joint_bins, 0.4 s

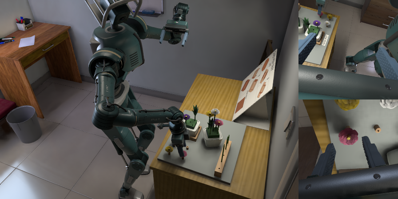R joints 95 76 -118 113 74 -61 45, 412 -369 88, 18 -1 -98, 5 100 0, 49. L joints 56 36 -21 127 -65 88 -14, 306 66 408, -16 -83 -54, -98 18 1, 110. Torso joints 451. Base. Camera 480 -1176 1026, -20 76 -62, 98 20 -6

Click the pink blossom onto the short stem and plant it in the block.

126 125 127 126 127 131 130 115 128 128 128 128 128 128 128 255 128 128 128 128
